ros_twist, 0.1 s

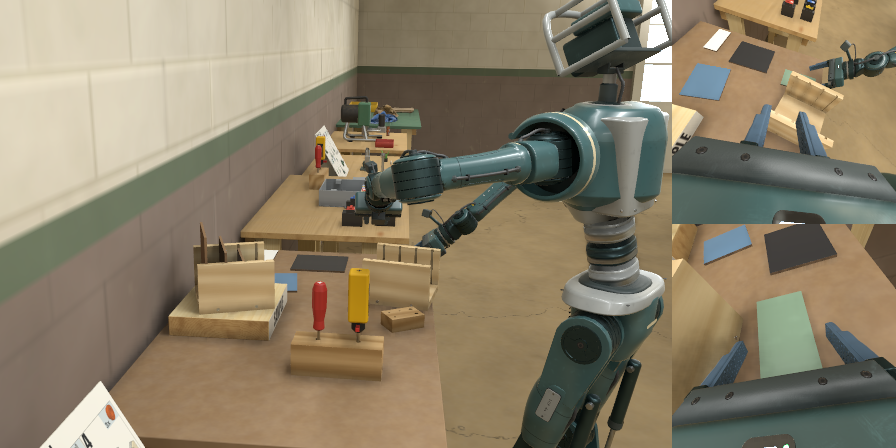R 610 -92 43, 64 46 -62, 58 -82 0, 110. L 499 205 247, 54 -61 -58, -75 -66 -1, 36. Base. Camera -550 1544 680, 64 -72 -25, -75 -67 1

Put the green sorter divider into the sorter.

right_twist: {linear: {x: 0.022, y: 0.023, z: -0.025}, angular: {x: 0.00, y: 0.00, z: 0.00}}
right_gripper: {position: 0.110}
left_twist: {linear: {x: 0.000, y: 0.000, z: 0.000}, angular: {x: 0.00, y: 0.00, z: 0.00}}
left_gripper: {position: 0.036}
cmd_vel: {linear: {x: 0.000, y: 0.000}, angular: {z: 0.00}}
